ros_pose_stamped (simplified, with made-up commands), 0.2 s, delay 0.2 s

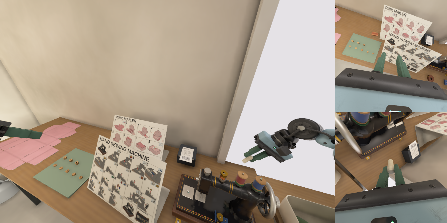R 473 -359 1061, 20 46 -86, 45 74 50, 17. L 374 412 1255, 66 -15 -73, -23 -97 0, 30. Base. Camera 116 1 1465, 89 2 -45, 2 -100 0
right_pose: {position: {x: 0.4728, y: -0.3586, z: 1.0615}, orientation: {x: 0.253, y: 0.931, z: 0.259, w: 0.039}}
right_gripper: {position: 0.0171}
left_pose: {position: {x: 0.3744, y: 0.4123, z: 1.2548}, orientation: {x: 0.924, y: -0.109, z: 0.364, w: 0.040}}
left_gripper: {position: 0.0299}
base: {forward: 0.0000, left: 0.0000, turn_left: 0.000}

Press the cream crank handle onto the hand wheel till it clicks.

right_pose: {position: {x: 0.4726, y: -0.3580, z: 1.0617}, orientation: {x: 0.253, y: 0.932, z: 0.258, w: 0.039}}
right_gripper: {position: 0.0094}
left_pose: {position: {x: 0.3740, y: 0.4128, z: 1.2548}, orientation: {x: 0.924, y: -0.109, z: 0.365, w: 0.041}}
base: {forward: 0.0046, left: -0.0263, turn_left: -0.185}
